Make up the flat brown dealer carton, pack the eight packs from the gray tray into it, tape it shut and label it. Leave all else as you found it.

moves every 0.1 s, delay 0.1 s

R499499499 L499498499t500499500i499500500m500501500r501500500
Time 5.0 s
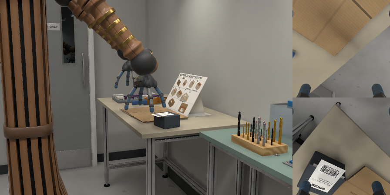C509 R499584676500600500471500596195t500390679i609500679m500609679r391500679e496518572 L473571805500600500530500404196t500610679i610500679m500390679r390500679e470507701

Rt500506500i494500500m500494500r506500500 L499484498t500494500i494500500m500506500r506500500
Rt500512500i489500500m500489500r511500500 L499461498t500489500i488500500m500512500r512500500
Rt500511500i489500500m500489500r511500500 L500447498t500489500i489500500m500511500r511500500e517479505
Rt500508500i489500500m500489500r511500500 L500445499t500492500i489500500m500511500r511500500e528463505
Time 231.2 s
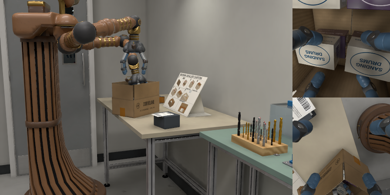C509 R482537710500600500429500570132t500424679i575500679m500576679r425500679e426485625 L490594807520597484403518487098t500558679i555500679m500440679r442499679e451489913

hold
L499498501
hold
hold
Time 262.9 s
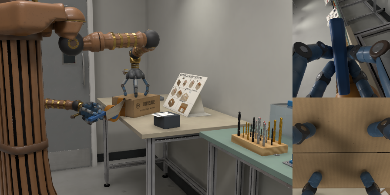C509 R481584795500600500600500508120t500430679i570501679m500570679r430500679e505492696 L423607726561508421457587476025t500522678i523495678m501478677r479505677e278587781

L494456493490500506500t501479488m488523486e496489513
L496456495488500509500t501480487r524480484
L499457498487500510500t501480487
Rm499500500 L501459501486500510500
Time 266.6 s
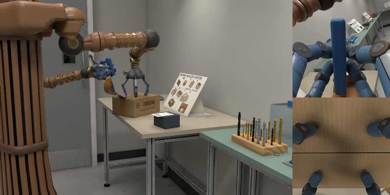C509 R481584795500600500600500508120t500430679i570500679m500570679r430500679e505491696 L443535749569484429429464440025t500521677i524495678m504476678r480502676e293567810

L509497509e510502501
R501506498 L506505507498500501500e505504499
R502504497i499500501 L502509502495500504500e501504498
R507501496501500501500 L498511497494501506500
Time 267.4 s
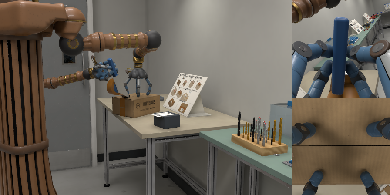C509 R486582794496600504600504508119t500430679i569500679m500569679r435500679e508492690 L445538752569483429430458442025t500521677i525497679m507476678r481500676e295568810

R547501497511500513500e511529469 Lt502480488
R550505499512500514500e508534473 Lt502480488e502499501
R549508500512500513500e503537482 Lt502480489r519486488
R545509503511500512500r499500500e499534494 Lt502480488i472517483
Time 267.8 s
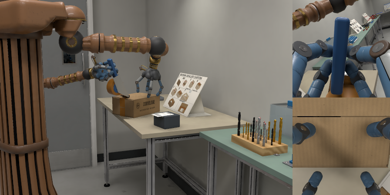C509 R506582793477596519597521510120t500430679i569500679m500570679r431500679e513502677 L445538752568483429430458443025t500521678i525497679m507476678r481500676e294568809

R540510507509501509500 L500501501499500501500t502480488i472517482r518486488
R531515508506501506500 Lt502480488
R521516509504500503500 Lt502480488
R513516508502500501500 Lt502480489i471517482
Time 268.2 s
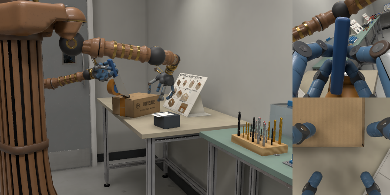C509 R523587796463588531593535514120t500430679i569500679m500570679r431500679e512515677 L445538752568483429430458443025t500521678i525498679m507476678r482500676e295569809

R505515505 Lt503480489r517486489
R500511502 Lt503480488i471517481
Lt503480488
Lt503480488i470517481
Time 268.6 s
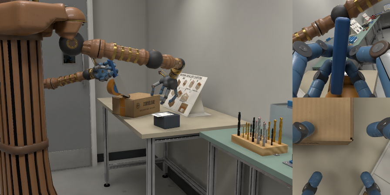C509 R527592799460586533592537514123t500427678i569500679m500570679r431500679e509519682 L445538752568483429430458443025t500521678i525497679m507476678r481500676e295569809

Rt500504501 Lt503480488
Rt500505501 Lt503480488r516486490
Lt503480488
R496506499t500506500 Lt503480488 B501500500
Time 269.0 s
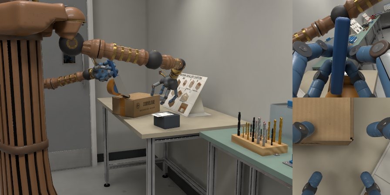C509 R527592799459585533591539514123t500428679i569500679m500570679r431500679e509519683 L445538752568483429430458443026t500521678i525498679m507476678r481500676e295569809

R496506498 Lt503480488 B503500500
R496507497 Lt504480488r515486490 B504500500
R495507497t500506501 Lt504480488 B505500500
R494506496 Lt504480488 B506500500
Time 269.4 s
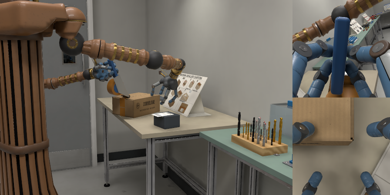C509 R527592798459585533591539514122t500428679i569500679m500570679r431500679e510520683 L446538752568483429430458443025t500521678i525498679m507476678r481500676e295569810

R493506495 Lt504480488 B507500500
R492507494t500507500e504498488 Lt504480488 B509500500
R492507493 Lt504480488 B510500500
R492508492 Lt500481489i471501483m494524485r521498487 B511501500
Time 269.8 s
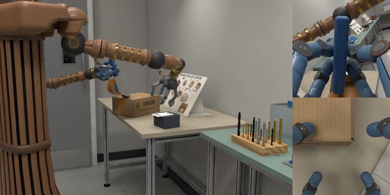C509 R527592798459585533591538514121t500430679i569500679m500570679r431500679e513520681 L447537754568482429429457443025t500523678i525499679m506478677r481503676e298569812

R491508491 B512501500
R490508491 B513500500
R490507491 Li474505484m491521487r518494488 B513500500
R489507489 B514500500
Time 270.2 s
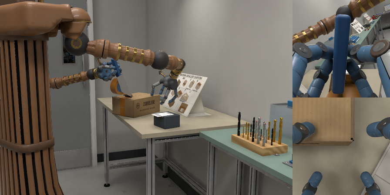C509 R527592799459585533591539515122t500428679i569500679m500570679r431500679e518520679 L452538759568483429430457443023t500523678i523495678m510480676r484505675e301569816

R487506488t500509500 B514500500
R488507488t500509500e504497484 B515500500
R488507488 Lt500480489i474504484 B516501500
R488508488 B516501500
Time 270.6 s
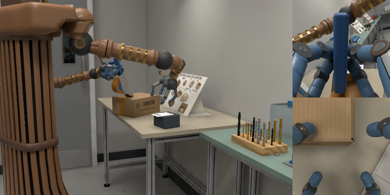C509 R527592798459585533591538514121t500430679i569500679m500570679r431500679e524520677 L455537763568483429430457443022t500523678i523496677m509482675r484507674e305569821

R488508488t500508500 B516500500
R487507487 B517500500
R487507486 B517500500
R487508487 B517500500
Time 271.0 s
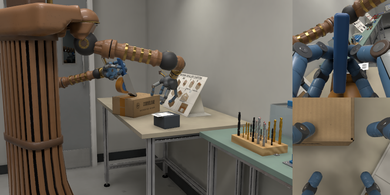C509 R527592799459585533591538514121t500429679i569500679m500570679r431500679e529521675 L460538769568483429430457443022t500523678i522496677m510482675r484507674e310569826

R487508487t500509499 B516500500
R487507487e502496486 B516501500
R488507487t500510500 B516501500
R488507487 B516500500
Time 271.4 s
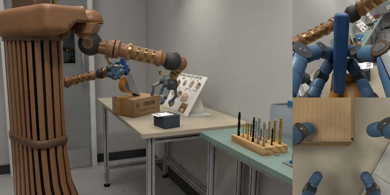C509 R527592799459585533591539514120t500430678i569500679m500570679r431500679e535521674 L465538775568483429430457443022t500523678i522495677m510481675r484506674e315569832

R488507488 B515500500
R489508488 B515500500
R489508488 B514500500
R490508489 B513500500
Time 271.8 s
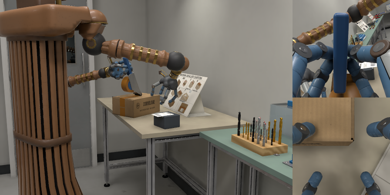C509 R527592799459585533591539514121t500429679i569500679m500570679r431500679e539522673 L469537780568483429430457443022t500523678i522495677m510481675r484507674e319569837

R490508490t500510499e501495492 B513501500
R491507490 B512501500
R491507492 B511500500
R492507493t500510500 B509500500
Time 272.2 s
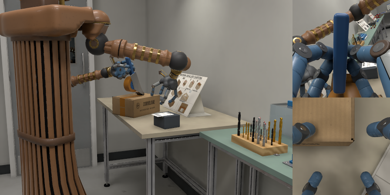C509 R527592799459585533591539514121t500430679i569500679m500570679r431500679e543521673 L473538784568483429430457443022t500522678i522495677m510481675r484506674e323569842

R493507493t500511500 B508500500
R494508494 B508500500
R495508494 B507500500
R496508496 B505500500
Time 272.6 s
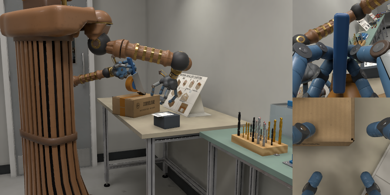C509 R527592799458585533591539515121t500430679i569500679m500570679r431500679e545521673 L475538787568483429430457443022t500523678i522495677m510482675r484507674e325569845

R496507497 B503500500
R497507498 B502500500
hold
hold
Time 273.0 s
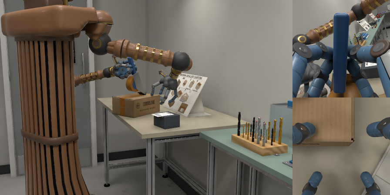C509 R527592799458585533591539515120t500430679i569500679m500570679r431500679e546522673 L476537788568483429430457443021t500523678i522495677m510482675r484507674e326569846

R500500500500500500500 L501500501500500500500
R499503501500500498500t500511500 L505504508500499500500
R498506501500501495500 L511508517499499501500
R496508500499501494500t500504500 L517507524499498501500
